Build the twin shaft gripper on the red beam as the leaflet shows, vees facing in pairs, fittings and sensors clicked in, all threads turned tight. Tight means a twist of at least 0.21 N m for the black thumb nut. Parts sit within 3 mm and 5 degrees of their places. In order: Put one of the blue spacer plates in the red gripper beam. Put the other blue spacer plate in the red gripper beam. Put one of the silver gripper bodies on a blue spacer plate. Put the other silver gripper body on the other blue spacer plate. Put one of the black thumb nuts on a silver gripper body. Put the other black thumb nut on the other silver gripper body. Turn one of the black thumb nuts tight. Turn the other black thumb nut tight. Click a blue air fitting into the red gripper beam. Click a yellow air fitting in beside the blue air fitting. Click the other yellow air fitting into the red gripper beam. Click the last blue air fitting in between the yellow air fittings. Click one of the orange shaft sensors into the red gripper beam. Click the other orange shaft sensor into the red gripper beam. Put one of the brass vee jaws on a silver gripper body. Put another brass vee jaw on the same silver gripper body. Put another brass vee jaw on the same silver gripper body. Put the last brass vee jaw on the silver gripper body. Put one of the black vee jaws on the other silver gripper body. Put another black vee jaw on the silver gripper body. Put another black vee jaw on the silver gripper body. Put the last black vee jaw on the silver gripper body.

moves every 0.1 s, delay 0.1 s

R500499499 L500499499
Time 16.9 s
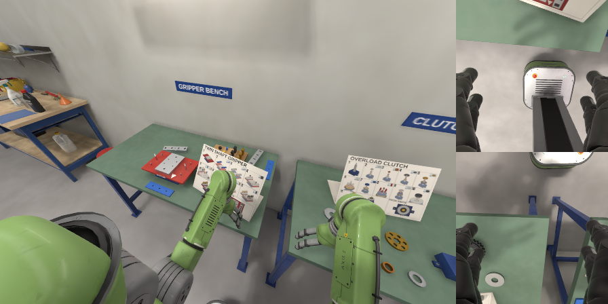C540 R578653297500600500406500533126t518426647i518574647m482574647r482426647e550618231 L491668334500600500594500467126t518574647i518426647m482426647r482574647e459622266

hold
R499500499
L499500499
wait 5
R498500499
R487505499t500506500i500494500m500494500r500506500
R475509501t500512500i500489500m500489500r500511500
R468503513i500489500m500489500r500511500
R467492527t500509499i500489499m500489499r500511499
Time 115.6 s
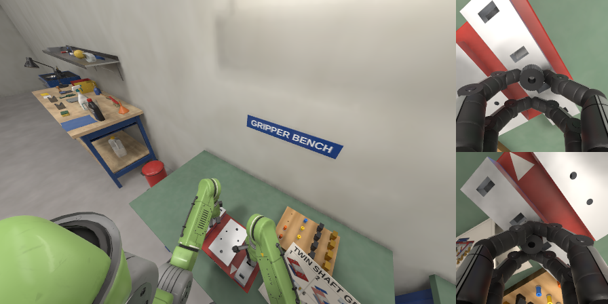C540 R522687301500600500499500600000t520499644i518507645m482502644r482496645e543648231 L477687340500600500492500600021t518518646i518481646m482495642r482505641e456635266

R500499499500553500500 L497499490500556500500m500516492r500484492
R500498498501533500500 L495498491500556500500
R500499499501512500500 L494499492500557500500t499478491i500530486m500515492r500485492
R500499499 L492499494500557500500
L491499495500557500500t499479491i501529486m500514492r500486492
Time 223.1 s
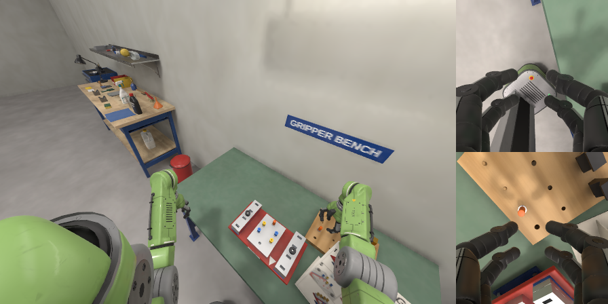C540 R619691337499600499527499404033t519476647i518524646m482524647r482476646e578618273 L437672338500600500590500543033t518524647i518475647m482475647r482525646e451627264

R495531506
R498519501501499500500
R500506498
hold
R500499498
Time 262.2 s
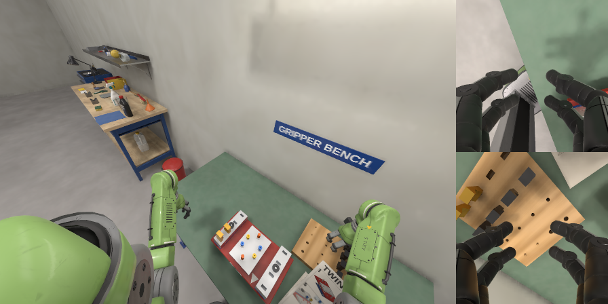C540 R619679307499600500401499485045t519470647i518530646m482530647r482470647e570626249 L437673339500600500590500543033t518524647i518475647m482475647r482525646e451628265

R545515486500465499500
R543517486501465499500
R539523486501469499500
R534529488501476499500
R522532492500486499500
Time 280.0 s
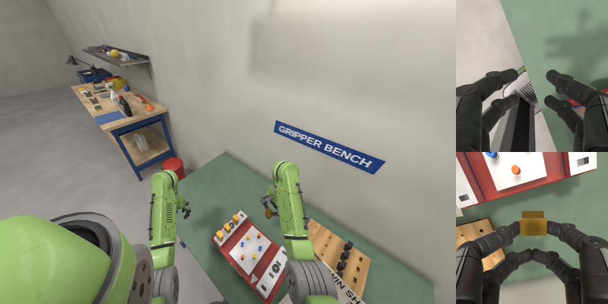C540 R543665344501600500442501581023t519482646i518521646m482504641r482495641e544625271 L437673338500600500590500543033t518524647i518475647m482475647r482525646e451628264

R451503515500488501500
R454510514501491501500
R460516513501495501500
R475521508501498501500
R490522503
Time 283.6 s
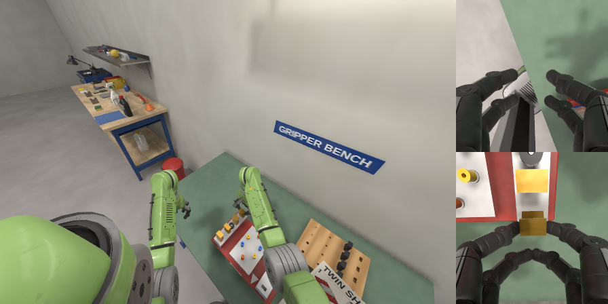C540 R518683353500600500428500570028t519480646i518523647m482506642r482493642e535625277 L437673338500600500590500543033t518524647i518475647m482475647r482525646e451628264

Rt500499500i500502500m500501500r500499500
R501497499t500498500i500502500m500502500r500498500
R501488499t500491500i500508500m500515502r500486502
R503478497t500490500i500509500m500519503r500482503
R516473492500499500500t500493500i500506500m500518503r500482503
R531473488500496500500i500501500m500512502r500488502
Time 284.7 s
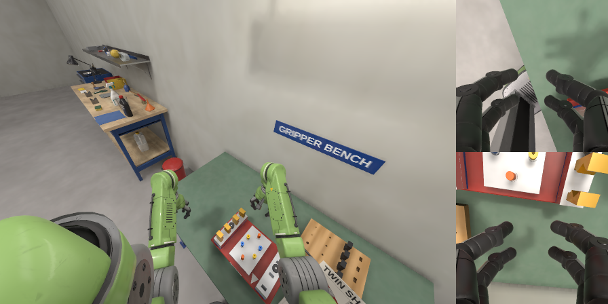C540 R543670343499600501413499550044t519470646i518530647m482530647r482470646e546627267 L437673338500600500590500543033t518524647i518475647m482475647r482525646e451628264

R551505481499477500500
R551506481499477500500
R550507481500478499500
R550508480500478499500e515498487
R550509481500478499500e515496489
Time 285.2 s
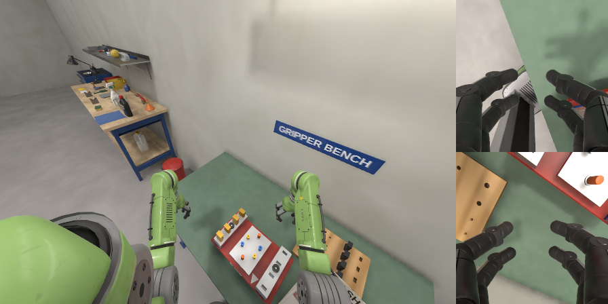C540 R573673333499600500400499506044t519470646i518530647m482530647r482470646e556627259 L437673338501600500590500543033t518524647i518475647m482475647r482525646e451628264

R549509481500478499500
R549509481500478499500
R549510481500478499500
R549511482500478499500
R549512482500478499500
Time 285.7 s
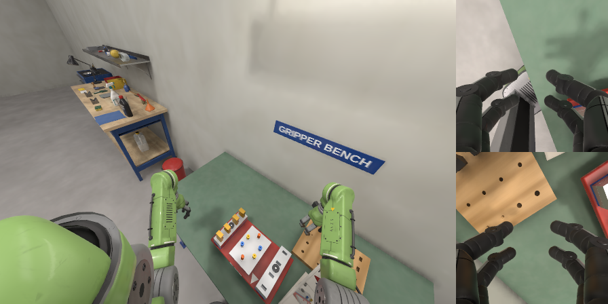C540 R600679323499600500406499465044t519470646i518530647m482530647r482470646e564626256 L437673338500600500590500543033t518524647i518475647m482475647r482525646e451628264

R548513482500478499500
R547515482500478499500
R546517482500480499500
R544522483500484499500
R539526485501489499500
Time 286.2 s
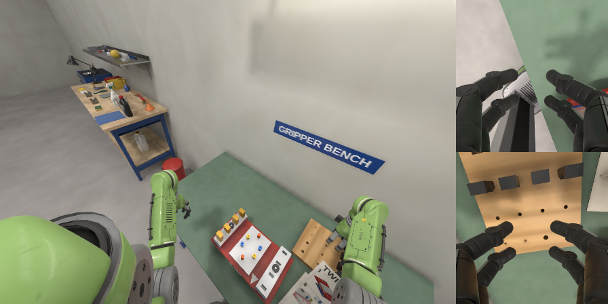C540 R625689314499600499426499433044t519470646i518530647m482530647r482470646e575625256 L437673338500600500590500543033t518524647i518475647m482475647r482525646e451628264

R527529489501495499500
R515528494
R505518497
hold
R498500500500500499500
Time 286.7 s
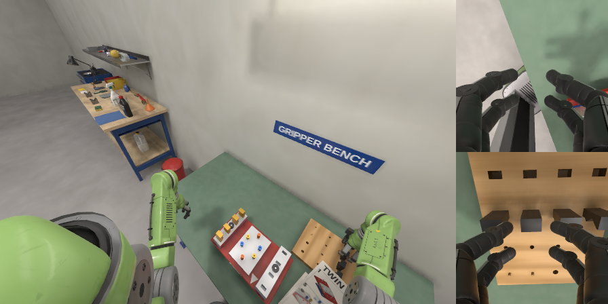C540 R633700310499600500429499429044t519470646i518530647m482530647r482470646e580627256 L437673338500600500590500543033t518524647i518475647m482475647r482525646e450628264

hold
hold
hold
R500499499
hold
R499498499
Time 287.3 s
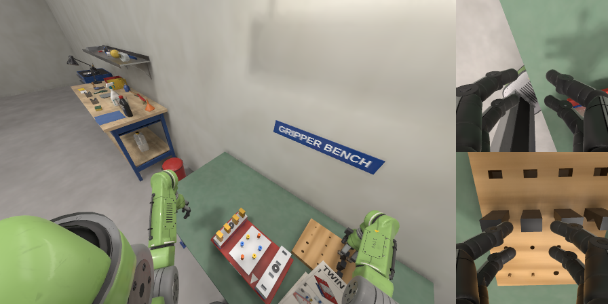C540 R633700311500600499429499429044t519470646i518530647m482530647r482470646e580627256 L437673338500600500590500543033t518524647i518475647m482475647r482525646e451628264

hold
hold
hold
R499509500501499500500t499505500i500494500m500494500r500505500
R499517500t499511500i500488500m500489500r500511500
R498516500t500511500i500488500m500488500r500512500
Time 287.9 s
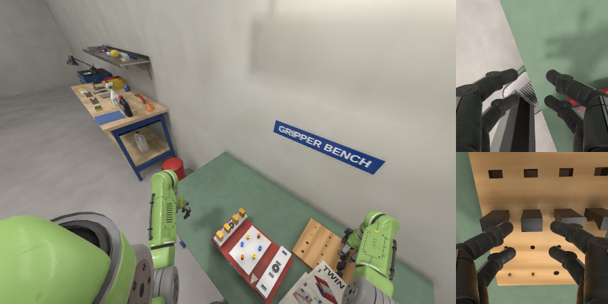C540 R633703311500600500430500429040t519472646i518528647m482528647r482472646e580628257 L437673338500600500590500543033t518524647i518475647m482475647r482525646e451628264

R499511500t500511500i500488500m500488500r500512500
R499506499t500504498i500492497m500493497r500507497
R499502499501501500500t500515493i500475488m500479490r500521490
Rt500525486i500460476m500468479r500532480
R500500499500500500500t500529485i500459475m500469480r500531481
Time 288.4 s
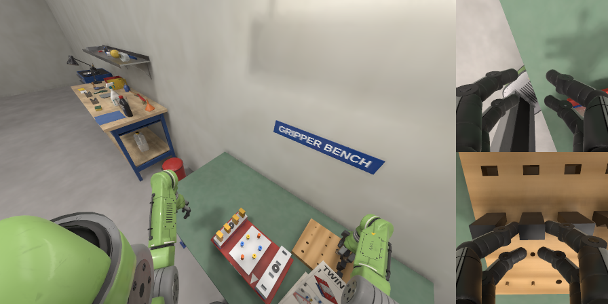C540 R633707311500600501429500429025t518480646i518520646m482507642r482492642e581628257 L437673338500600500590500543033t518524647i518475647m482475647r482525646e451628265

Rt500531484i500458475m500474484r500525484
Rm500475485r500525485
hold
R499499499
R499498499
R499497499
R499494499
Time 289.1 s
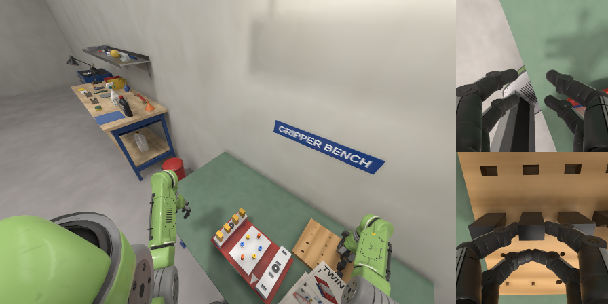C540 R633707311500600500429500429023t518480645i518520646m482505641r482495641e580628257 L437673338500600500590500543033t518524647i518475647m482475647r482525646e451628264

R500489499
R499480500
R497471500
R489460504500505500500
R479455508500511500500
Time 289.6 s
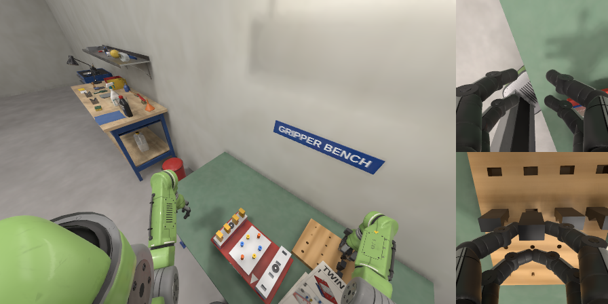C540 R632697311500600501429500430023t518480645i518520646m482505641r482495641e578627255 L437673338500600500590500543033t518524647i518475647m482475647r482525646e451628264

R466461513499519500500
R456471516499526500500
R450478513500530500500
R447480506500531501500
R446481498499531501500
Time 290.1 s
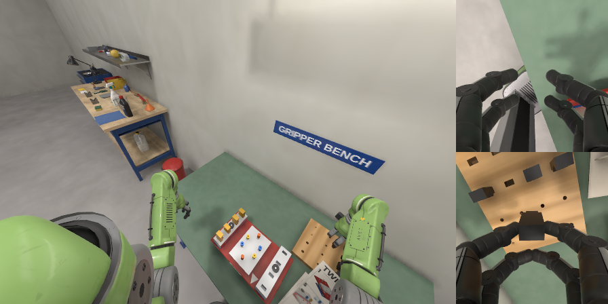C540 R608679318501600501404501471023t518480645i518520646m482505641r482495641e566628253 L437673338500600500590500543033t518524647i518475647m482475647r482525646e451628264

R447481492499531501500
R448482487500531501500
R449482483500531501500
R449482481499531502500e480497477
R450483479499531502500e482491476
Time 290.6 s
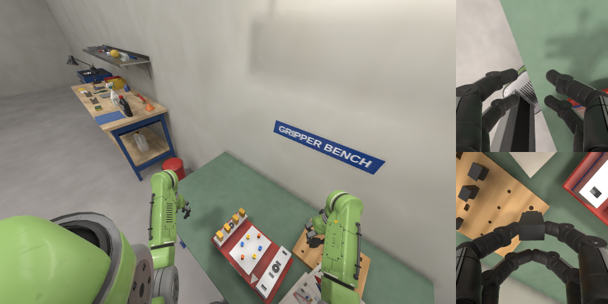C540 R584670312501600501403501523023t518480645i518520646m482505641r482495641e554629242 L437673338500600500590500543033t518524647i518475647m482475647r482525646e451628265

R449487478499531501500e483490473
R449492478499530501500e485491472
R453504479499523501500e489497474
R459516482499515501500e493507477 Le500499500
R475524488499507501500
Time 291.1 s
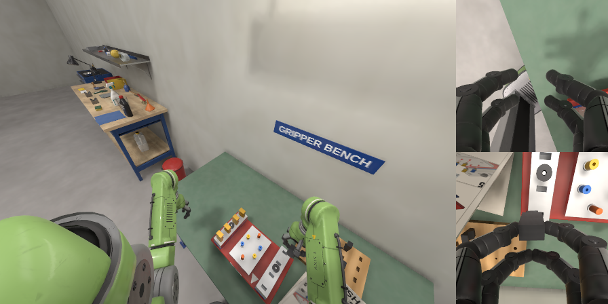C540 R558668302501600500425501566023t518480645i518520646m482505641r482495641e547628228 L438673339500600500590500543033t518524647i518475647m482475647r482525646e451628265

R490525495
R498516499
hold
R500500498
hold
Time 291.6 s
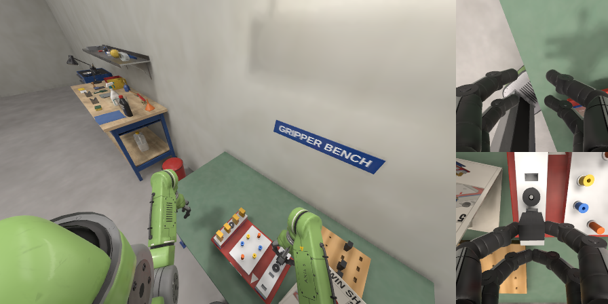C540 R553676300501600499428501569023t518480645i518520646m482505641r482495641e546632225 L437673338500600500590500543033t518524647i518475647m482475647r482525646e451627264

hold
R500500498501501501500
R500502497
R500504497
R500504498
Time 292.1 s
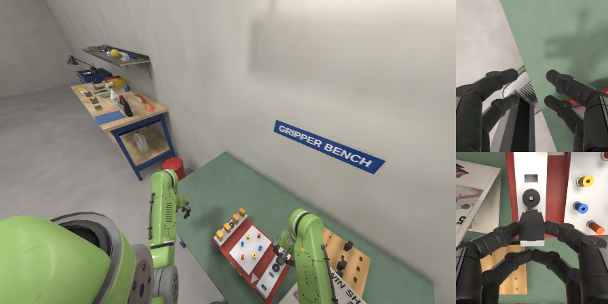C540 R553677299500600500428500570023t518480645i518520646m482505641r482495641e546633224 L437673339500600500590500543033t518524647i518475647m482475647r482525646e451627265

R500504499
R500504499
R500506498
R500508498
R500509498
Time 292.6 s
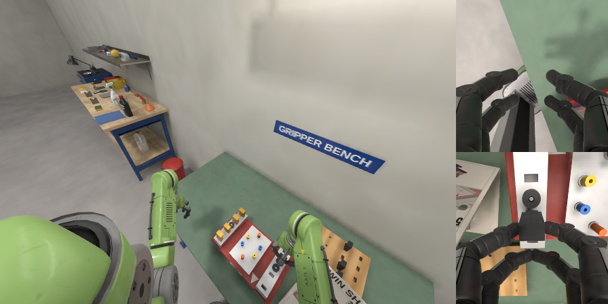C540 R553678300500600501428499570023t518481645i518520646m482505641r482495641e547633225 L438673339500600500590500543033t518524647i518475647m482475647r482525646e451627265

R500499500
R500499499
hold
hold
hold
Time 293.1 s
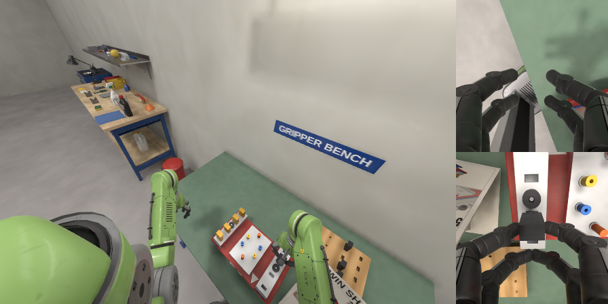C540 R553678300500600500428500570023t518481645i518520646m482505641r482495641e546633224 L437673338500600500590500543033t518524647i518475647m482475647r482525646e451627264

hold
R500493497
R500489498
R500492499
R500498499
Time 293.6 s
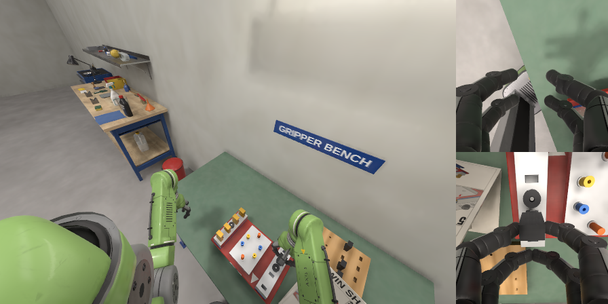C540 R553675299500600501428500570023t518481645i518520646m482505641r482495641e546632225 L437673339500600500590500543033t518524647i518475647m482475647r482525646e451627265

R500502499
R500503499
hold
hold
hold
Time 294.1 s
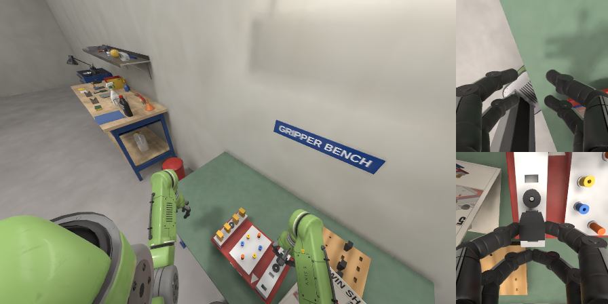C540 R553676299500600500428500570023t518481645i518520646m482505641r482495641e546633225 L437673339500600500590500543033t518524647i518475647m482475647r482525646e451627265

hold
hold
R499498498
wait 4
R501500500
R502501501
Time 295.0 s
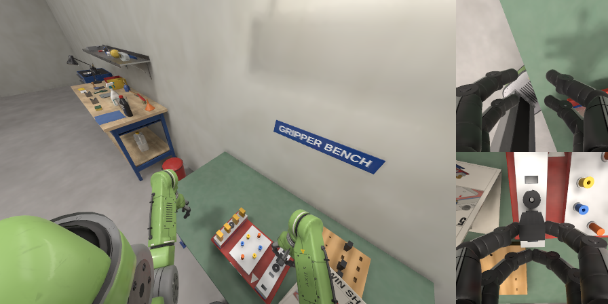C540 R553676299500600500428500570023t518481645i518520646m482505641r482495641e546632225 L437673339500600500590500543033t518524647i518475647m482475647r482525646e451627265

R501502500
R500503499
R500504499
R500504499
R500504499
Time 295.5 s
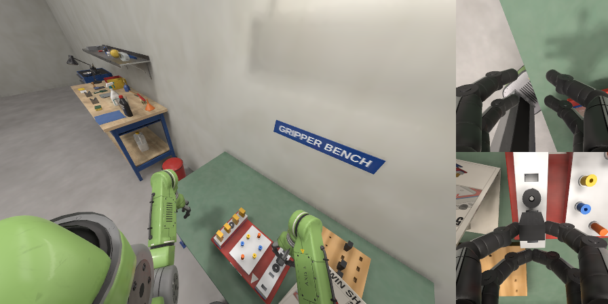C540 R553678300500600500428500570023t518481645i518520646m482505641r482495641e546634225 L437673339500600500590500543033t518524647i518475647m482475647r482525646e451627265

R500504499
R500504499
R500504499
R500504498
R500504498
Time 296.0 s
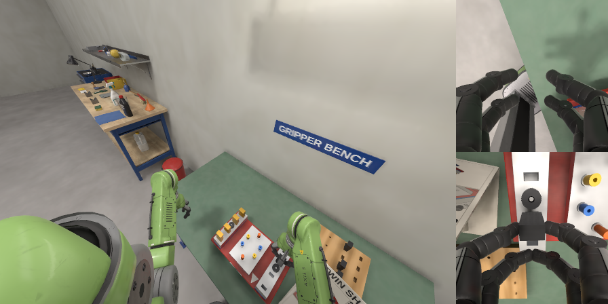C540 R553681300500600500428500570023t518481645i518520646m482505641r482495641e546635224 L437673339500600500590500543033t518524647i518475647m482475647r482525646e451627265

R500502499
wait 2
Rt500516494i500476490m500486493r500513493
Rt499500500i500499500m500499500r500501500
Rt500499500i500501500m500501500r500499500
Rt500499500i500501500m500501500r500499500
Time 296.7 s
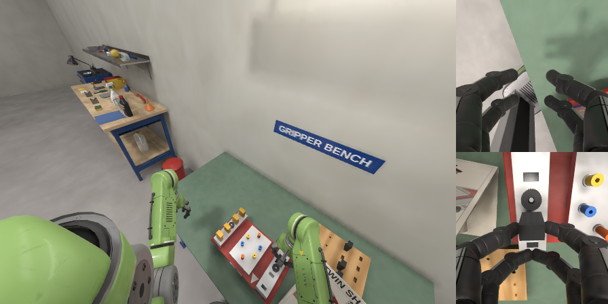C540 R553682300500600500428500570028t518479646i518522646m482507642r482493642e547635225 L438673339500600500590500543033t518524647i518475647m482475647r482525646e451627265

Rt500499500i500501500m500501500r500499500
R500497499500501500500t500498500i500502500m500502500r500498500
R500487499t500490500i500508500m500516503r500485503
R502476500t500490501i500509500m500519504r500482504
R513469505500502500500t500493501i500506500m500518504r500482504
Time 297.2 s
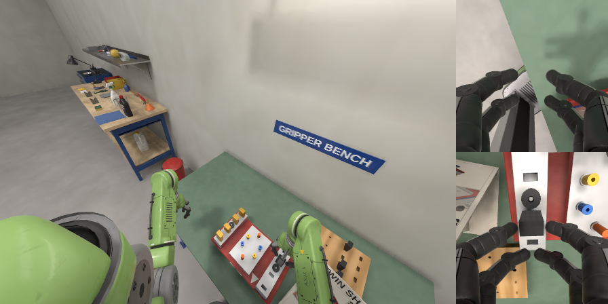C540 R554675300500600500429500571044t518469646i518529646m482521645r482479645e547633225 L437673339500600500590500543033t518524647i518475647m482475647r482525646e451627265

R526467511500506500500t500500501i500502500m500511502
R539477518500514500500m500506501r500494501
R546492522499521500500t500501500
R550503523499525500500r500498501
R551508522500527500500
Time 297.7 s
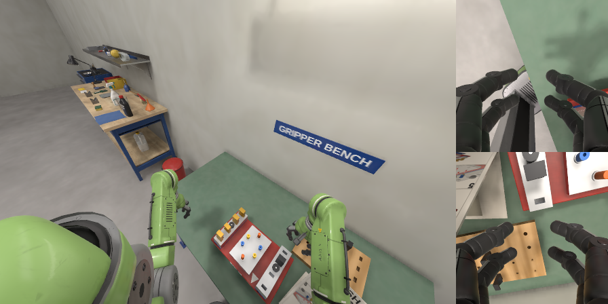C540 R574668310499600499452500588044t518470647i518530646m482529646r482471646e552628240 L438673339500600500590500543033t518524647i518475647m482475647r482525646e451627265

R551510519501527499500m500501500
R551510516501527499500
R552511512501527499500e524500522
R554511509501528499500
R554511505501528498500
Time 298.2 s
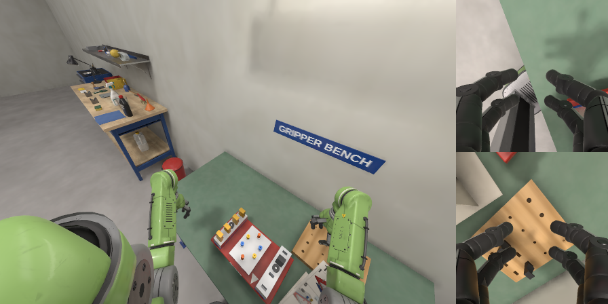C540 R602674318499600500501501600045t518470647i518530646m482530646r482470647e565628254 L437672338500600500590500543033t518524647i518475647m482475647r482525646e451627264

R554511501501527499500
R554511497501527499500
R554512494500528499500
R553514493500528499500
R551518492501526498500
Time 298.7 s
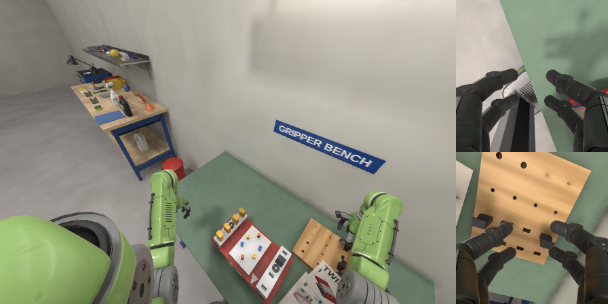C540 R634682317498600499555502584045t518470647i518530646m482530646r482470647e581626261 L437672338500600500590500543033t518524647i518475647m482475647r482525646e451627264

R547526492501522498500
R539533494501516499500
R525536496501509499500
R511534498501504498500
R503521499
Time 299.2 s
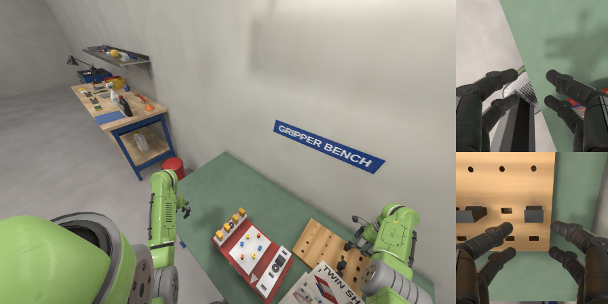C540 R649699314499600499571502571045t518470647i518530646m482530646r482470647e593621264 L437672338500600500590500543033t518524647i518475647m482475647r482525646e450627264

hold
hold
hold
hold
hold
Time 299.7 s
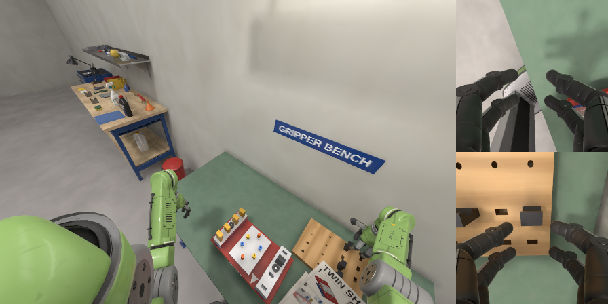C540 R650699315500600500571500571045t518470647i518530646m482530646r482470647e593621264 L437672338500600500590500543033t518524647i518475647m482475647r482525646e451627264

R499500500
hold
R498499500
hold
hold
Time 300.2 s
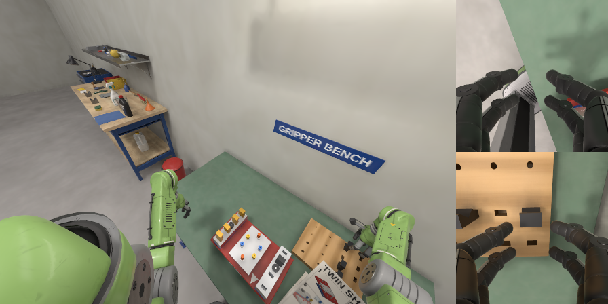C540 R649700315500600500571500571045t518470647i518530646m482530646r482470647e593622264 L437672338500600500590500543033t518524647i518475647m482475647r482525646e451627264

hold
R500508498t500506500i500495500m500495500r500506500
R500516498t500512500i500489500m500490500r500512500
R499515498t500512500i500488500m500489500r500513500
R499509499501500500500t500511500i500488500m500489501r500511500
R499504499t500500499i500501500m500496501
